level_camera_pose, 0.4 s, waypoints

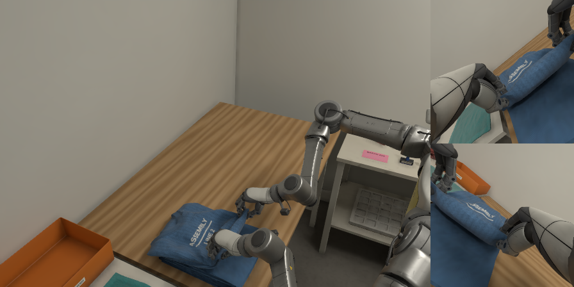R 104 941 991, -29 95 10, -90 -31 32, 4, tips 18 44 133, 24 64 136, 6 64 136, -11 57 132. L 11 941 814, -25 95 18, 77 31 -55, 6, tips 17 -40 134, 24 -62 136, 7 -62 136, -12 -59 132. Base. Camera 1073, 0 54 84, 100 1 0
R526735498471595510410469532004t500500500i500500500m500500500r500500500 L503735453475595518577531445006t500500500i500500500m500500500r500500500 B500500500

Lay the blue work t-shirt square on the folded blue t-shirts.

R527736497470595511411468532000t502519492i499487495m500492497 L504736453474595518577532445001t503476490i498514495m499509496r500503499
